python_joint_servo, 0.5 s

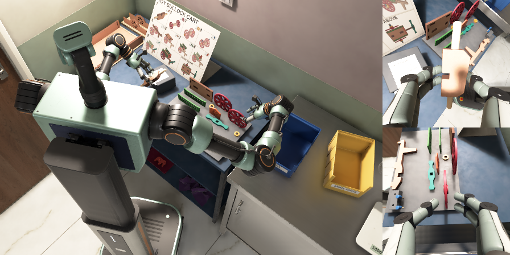R joints 1 55 78 90 -75 11, 472 -460 132, 27 51 -82, 88 -47 0, 28, tips 0 -23 145, 12 23 146, -12 23 146. L joints 33 -6 70 36 -101 28, 577 38 173, -4 -65 -76, -95 -20 22, 42, tips 0 45 146, 12 -14 146, -12 -14 146. Torso joints 829. Base. Camera -459 -390 1367, 54 12 -83, 21 -98 0
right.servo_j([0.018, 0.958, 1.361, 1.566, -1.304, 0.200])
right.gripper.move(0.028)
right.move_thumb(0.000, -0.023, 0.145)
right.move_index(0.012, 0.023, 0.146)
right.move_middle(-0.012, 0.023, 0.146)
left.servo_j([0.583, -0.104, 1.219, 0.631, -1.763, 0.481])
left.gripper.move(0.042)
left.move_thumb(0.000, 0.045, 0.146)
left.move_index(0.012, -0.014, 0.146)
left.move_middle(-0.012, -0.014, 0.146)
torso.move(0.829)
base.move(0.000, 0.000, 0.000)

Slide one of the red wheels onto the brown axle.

right.move_thumb(0.000, -0.023, 0.146)
left.servo_j([0.640, -0.109, 1.101, 0.695, -1.737, 0.833])
left.gripper.move(0.027)
left.move_thumb(0.000, 0.021, 0.142)
left.move_index(0.012, 0.002, 0.139)
left.move_middle(-0.012, 0.002, 0.139)
